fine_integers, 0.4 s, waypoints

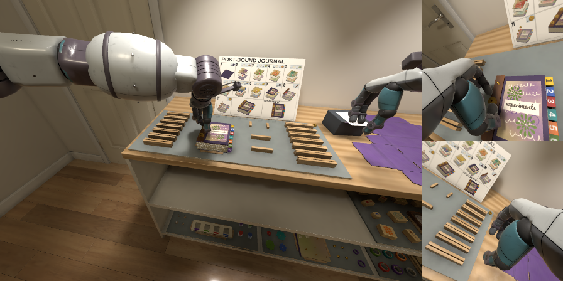R 741 -351 173, 0 0 -100, 100 0 0, 40, tips 22 28 153, 30 88 154, 6 88 154. L 790 147 64, -3 -5 -100, -82 -57 5, 11, tips 24 -36 133, 26 -80 136, 9 -54 93. Base. Camera 265 16 413, 78 15 -61, 18 -98 0
74147,-35117,17339,-22256,-22162,-38,3986,2173,2756,15255,3009,8806,15419,630,8759,15434,79049,14689,6404,27331,-14305,-102,1085,2396,-3603,13332,2584,-8022,13565,866,-5434,9261,0,0,0

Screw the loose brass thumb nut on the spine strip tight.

74152,-35152,17262,-22249,-22155,-44,3994,2181,2766,15257,3011,8801,15422,632,8768,15433,78804,14481,5847,30927,-390,-21,1073,2405,-3613,13333,2573,-7948,13554,865,-5429,9251,13,-11,3
